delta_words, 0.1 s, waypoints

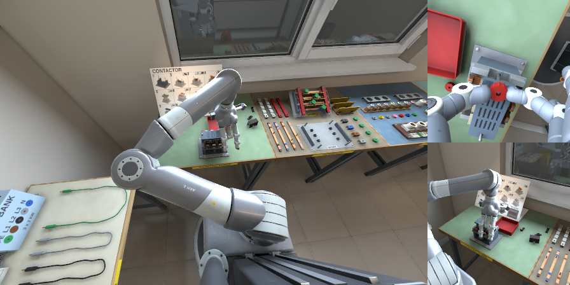R 49 571 449, 0 100 0, 36 0 -93, 18, tips 0 -22 157, 30 101 174, 0 19 160, -30 95 176. Base. Head -3 56. Camera 702, 0 83 56, 100 0 0

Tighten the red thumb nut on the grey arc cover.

R right 2 away 2 ccw 19 open 6t500497500i500504498m500503500r500500500 B499500500 E501497
